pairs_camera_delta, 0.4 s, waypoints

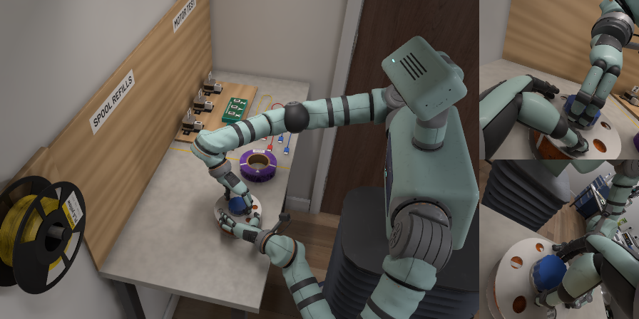R -5 128 1202, 0 74 68, 77 43 -47, 65, tips 13 0 104, 18 77 106, 4 78 106. L 1 163 1188, -14 -36 92, 99 -1 15, 81, tips 16 7 102, 18 -89 104, 3 -90 105. Base. Camera 1839, 0 -73 -68

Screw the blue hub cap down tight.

R: position x=-1 y=+1 z=+0 rotation rx=+0.1 ry=+0.1 rz=+0.0 grip=-13 thumb thumb_x=+0 thumb_y=+8 thumb_z=+0 index index_x=+0 index_y=-6 index_z=+0 middle middle_x=+0 middle_y=-8 middle_z=+0 | L: position x=+0 y=+3 z=+4 rotation rx=-0.3 ry=+0.5 rz=-0.6 grip=-1 thumb thumb_x=-5 thumb_y=-2 thumb_z=+1 index index_x=+0 index_y=+0 index_z=+0 middle middle_x=-6 middle_y=+5 middle_z=+1 | base forward=+0 left=+0 turn_left=+0.0
